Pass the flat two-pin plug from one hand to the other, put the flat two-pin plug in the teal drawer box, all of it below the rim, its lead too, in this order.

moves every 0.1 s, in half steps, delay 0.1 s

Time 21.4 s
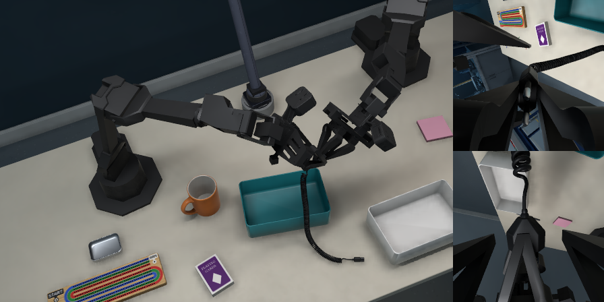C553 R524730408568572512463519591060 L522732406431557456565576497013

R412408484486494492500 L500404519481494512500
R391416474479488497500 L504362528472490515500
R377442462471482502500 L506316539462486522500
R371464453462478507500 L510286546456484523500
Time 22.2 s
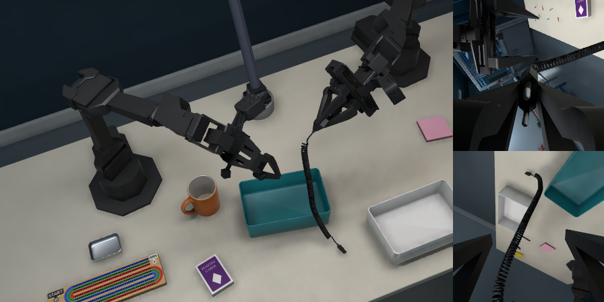C553 R495725395560580504445537574066 L523703410431535436555582485013

R367486446455474512500 L517290550455482526500
R367490446455474512500 L520288554455484526500
R372490446455474512500 L518304559458486524500
R379490446457476510500 L520326563462488519500
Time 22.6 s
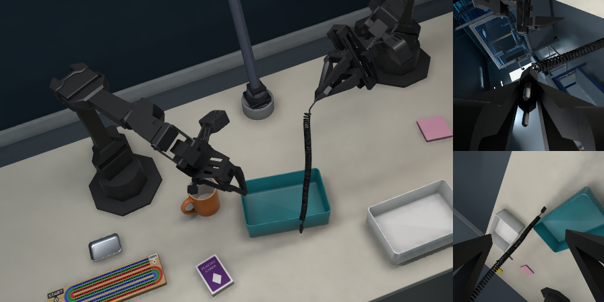C553 R476727386553585494430547554066 L523682412435516426548585476013

R399486455463480509500 L519360564
R421484465471486506500 L517390565
R448482478479492501500 L515412566
R469480491486496500500 L516424568
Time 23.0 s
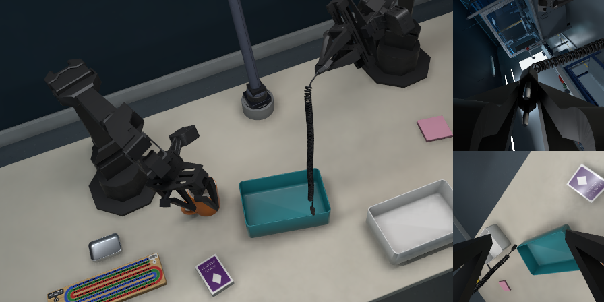C553 R462728378548587486422550537066 L524670416438507422545584471013

L515434566490500506500
L515440561
L515442557
L516442551492500505500
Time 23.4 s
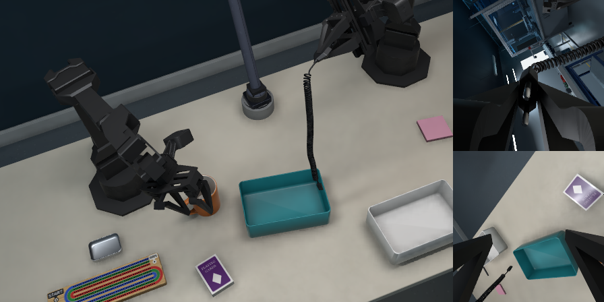C553 R460728377547587484421550535066 L524668421438506422545584470013

hold
hold
hold
hold
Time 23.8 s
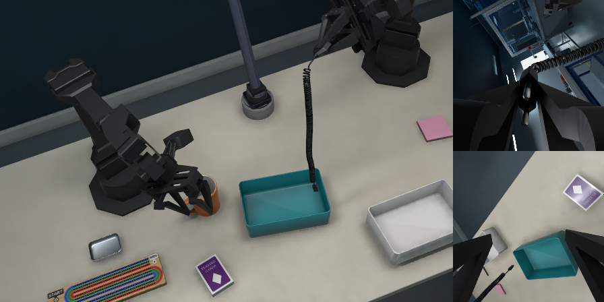C553 R460728377547587484421550535066 L524667423438506422545584471013

hold
hold
hold
hold
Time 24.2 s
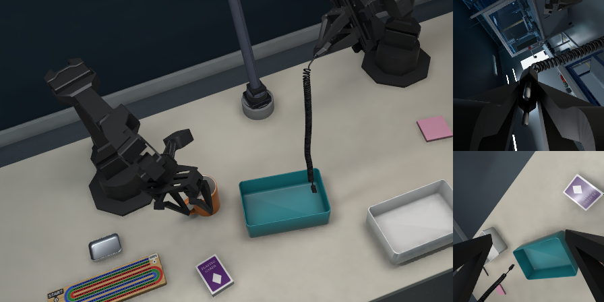C553 R459728377547587484421550535066 L524667423438506422545584471013

hold
hold
hold
hold
